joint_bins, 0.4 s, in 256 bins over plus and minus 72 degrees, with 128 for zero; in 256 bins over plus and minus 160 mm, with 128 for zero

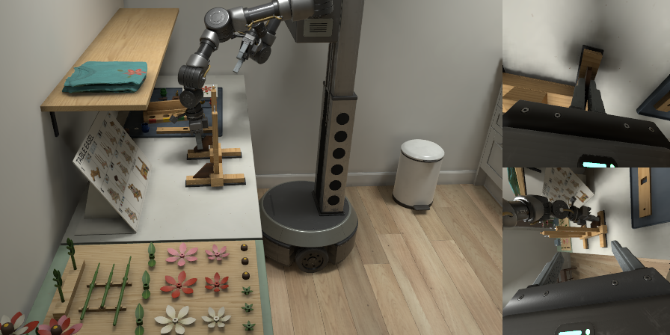R joints 25 -4 -48 127 -75 -70 -33, 366 145 1082, 44 74 -51, 12 -62 -78, 89. L joints 80 -4 129 67 52 10 23, 530 399 837, -10 0 -99, 1 -100 0, 7. Torso joints 869. Base. Camera 458 2103 1734, -7 -86 -51, -100 7 1

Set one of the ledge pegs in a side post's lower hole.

127 128 128 128 129 128 126 206 125 129 126 123 129 127 131 0 129 128 128 128
